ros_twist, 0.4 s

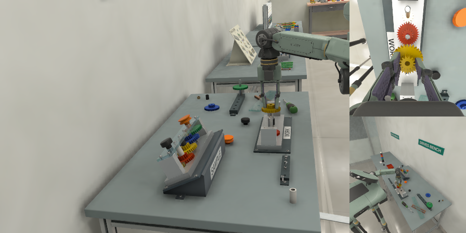R 573 68 133, -1 1 -100, 96 -28 -1, 31. Base. Camera 855 1407 568, 6 -95 -32, -99 -3 -11

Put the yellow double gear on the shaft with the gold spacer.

twist: {linear: {x: 0.000, y: 0.000, z: -0.036}, angular: {x: 0.00, y: 0.00, z: -0.11}}
gripper: {position: 0.021}
cmd_vel: {linear: {x: 0.000, y: 0.000}, angular: {z: 0.000}}
